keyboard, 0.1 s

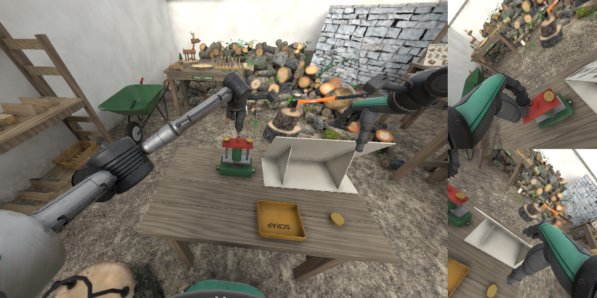R 364 263 354, 0 100 0, 9 0 100, 96, tips 15 -12 123, 21 106 124, 4 106 125, -13 107 122, -28 104 102. L 59 341 508, -1 100 0, -11 0 -99, 16, tips 15 -31 124, 24 -63 126, 6 -62 125, -9 -40 58, -21 -40 52. Base. Head 5 40. Camera 610, 0 67 74, 100 0 0

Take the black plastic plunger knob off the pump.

L> r7 s1 x15 ring -1 0 0
